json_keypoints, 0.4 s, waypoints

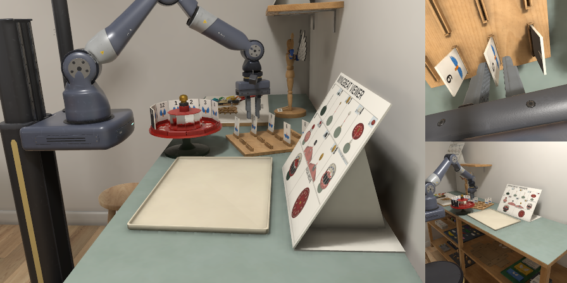R 599 145 86, -1 0 -100, -94 -33 1, 20. Base. Camera 627 -1249 398, -12 95 -28, 99 11 -5
{"arm": {"points": [600.1, 145.6, 206.0, 618.3, 151.7, 85.8, 580.4, 138.5, 86.1]}, "base": [0.0, 0.0, 0.000]}

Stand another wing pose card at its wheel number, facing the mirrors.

{"arm": {"points": [600.0, 145.5, 192.0, 618.4, 151.7, 71.9, 580.4, 138.5, 72.1]}, "base": [0.4, 0.6, 0.000]}
